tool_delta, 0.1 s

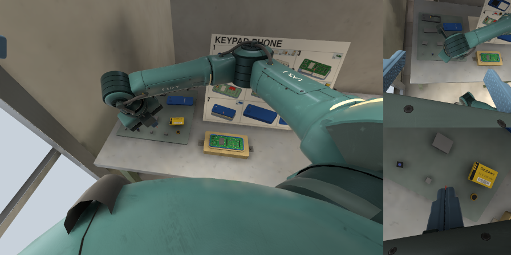R -128 413 342, 14 93 33, 76 -32 56, 0. L -240 67 167, 27 68 68, 94 -3 -35, 110. Base. Head -25 52. Camera 486, 0 79 62, 100 0 0

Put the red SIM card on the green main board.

R468529499514501487500 L500500500500500500500 B500500500
